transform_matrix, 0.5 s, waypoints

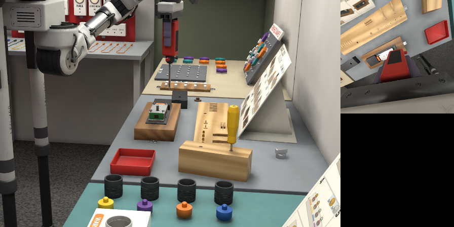R 589 39 1182, 1 1 -100, -24 -97 -1, 42. Base. Camera 719 -1506 1405, -8 96 -28, 100 9 2
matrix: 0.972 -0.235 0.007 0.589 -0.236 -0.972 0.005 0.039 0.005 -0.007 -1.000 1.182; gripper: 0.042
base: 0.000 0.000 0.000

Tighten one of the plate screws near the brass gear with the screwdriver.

matrix: 0.972 -0.235 0.002 0.565 -0.235 -0.972 0.008 0.093 0.000 -0.008 -1.000 1.108; gripper: 0.032
